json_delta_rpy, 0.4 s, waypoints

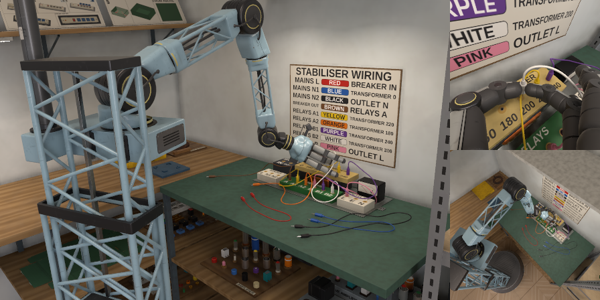R 744 -425 962, 44 -78 -44, -86 -50 3, 3, tips 0 -17 160, 30 93 177, 0 10 161, -30 93 177. Camera -857 -791 1505, 85 45 -29, 45 -89 -5

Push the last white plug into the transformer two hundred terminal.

{"arm": {"position": {"x": -2.5, "y": -1.7, "z": -11.7}, "rotation": {"roll": 0.5, "pitch": -2.6, "yaw": 0.0}, "grip": 0.00, "thumb": {"thumb_x": 0.0, "thumb_y": 9.3, "thumb_z": -5.4}, "index": {"index_x": 0.0, "index_y": 1.0, "index_z": -0.9}, "middle": {"middle_x": 0.0, "middle_y": -13.6, "middle_z": -7.6}, "ring": {"ring_x": 0.0, "ring_y": 1.0, "ring_z": -1.0}}}
